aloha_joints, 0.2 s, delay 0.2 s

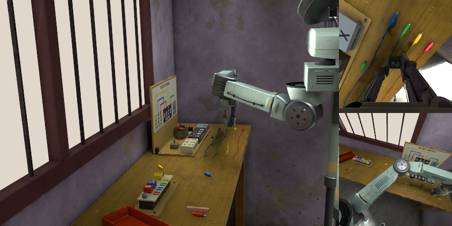R joints 23 103 97 70 77 87 -36, 565 -535 62, 2 -2 -100, -83 -56 0, 24. Torso joints 619. Base. Camera 307 1441 556, 28 -94 -21, -96 -27 -4
[0.398, 1.790, 1.689, 1.218, 1.341, 1.520, -0.624, 0.20, 0.619, 0.000, 0.000, 0.000]

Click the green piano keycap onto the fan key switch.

[0.138, 1.904, 1.613, 1.552, 1.344, 1.428, -0.952, 0.00, 0.619, 0.000, 0.000, 0.000]
